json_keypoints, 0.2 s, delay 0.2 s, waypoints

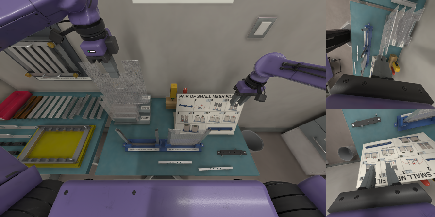R 470 -375 1012, 0 0 -100, 0 100 0, 31. L 445 173 1205, 5 -4 -100, 100 0 5, 1. Base. Head 0 55. Camera 122 0 1449, 57 0 -82, 0 -100 0
{"right": {"points": [470.2, -375.0, 1131.7, 470.3, -401.1, 1011.8, 470.2, -349.7, 1011.6]}, "left": {"points": [439.1, 177.6, 1325.1, 455.6, 172.8, 1205.8, 434.4, 172.8, 1204.8]}, "base": [0.0, 0.0, 0.000], "head": [0.001, 0.959]}

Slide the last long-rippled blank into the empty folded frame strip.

{"right": {"points": [470.1, -375.0, 1131.3, 470.6, -399.9, 1011.2, 470.3, -349.3, 1011.4]}, "left": {"points": [343.6, 140.5, 1314.0, 354.5, 134.2, 1194.2, 334.3, 134.1, 1194.1]}, "head": [-0.016, 0.955]}
